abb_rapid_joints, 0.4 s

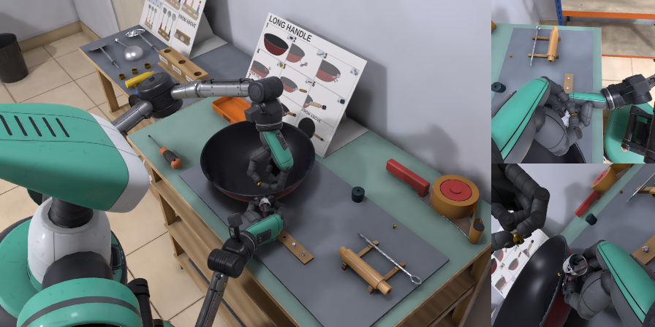R joints 26 12 -40 122 5 -40 101, 518 115 74, 22 97 -13, 96 -24 -12, 0, tips 17 35 107, 19 55 108, 7 44 67, -10 42 60, -21 40 55. L joints 112 41 -74 92 113 -90 22, 495 72 174, -58 -3 -81, -61 68 41, 0, tips 17 -36 106, 19 -55 108, 6 -44 68, -10 -42 60, -21 -40 55. Torso joints 109. Base. Camera 298 -659 952, 17 71 -68, 95 -30 -8
T_ROB_R: MoveAbsJ [26.4,12.2,-39.6,122.0,5.3,-40.4,101.1], vmax, fine, tool0;
T_ROB_R: g_MoveTo 0.0;
T_ROB_R: Set_thumb [16.6,35.4,106.6];
T_ROB_R: Set_index [18.7,54.5,108.3];
T_ROB_R: Set_middle [6.8,44.2,66.9];
T_ROB_R: Set_ring [-9.6,41.8,60.0];
T_ROB_R: Set_little [-21.5,39.9,54.5];
T_ROB_L: MoveAbsJ [111.7,40.7,-74.2,92.4,113.2,-90.1,21.6], vmax, fine, tool0;
T_ROB_L: g_MoveTo 0.0;
T_ROB_L: Set_thumb [17.2,-35.9,106.2];
T_ROB_L: Set_index [18.7,-54.8,107.8];
T_ROB_L: Set_middle [6.2,-43.7,67.5];
T_ROB_L: Set_ring [-10.3,-41.8,60.1];
T_ROB_L: Set_little [-21.2,-40.1,54.5];
Set_torso [109.1];
Set_base [0.0,0.0,0.0];

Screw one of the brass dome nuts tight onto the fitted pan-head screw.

T_ROB_R: MoveAbsJ [26.4,12.1,-39.6,122.0,5.3,-40.5,101.1], vmax, fine, tool0;
T_ROB_R: Set_thumb [17.3,38.1,105.5];
T_ROB_R: Set_index [19.1,51.6,107.0];
T_ROB_R: Set_middle [6.8,44.2,66.6];
T_ROB_R: Set_little [-21.2,39.9,54.6];
T_ROB_L: MoveAbsJ [112.6,40.0,-77.2,86.2,119.8,-98.1,46.2], vmax, fine, tool0;
T_ROB_L: Set_thumb [17.5,-38.7,105.1];
T_ROB_L: Set_index [19.6,-51.3,106.1];
T_ROB_L: Set_middle [6.2,-43.7,67.4];
T_ROB_L: Set_ring [-10.4,-41.9,59.6];
T_ROB_L: Set_little [-20.6,-40.1,54.6];
Set_base [0.0,-0.1,0.0];
